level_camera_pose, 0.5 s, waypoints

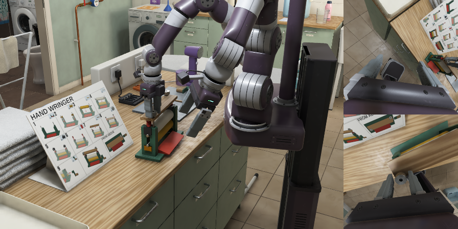R -70 630 1456, 0 100 1, 58 -1 82, 40. L 47 477 1044, -42 89 16, -18 -26 95, 94. Base. Camera 836, 0 40 92, 100 0 0
R483658614500600501558499582040 L512619511458589516482474595094 B500500500

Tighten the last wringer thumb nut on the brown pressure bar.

R482658614501600501502499600040
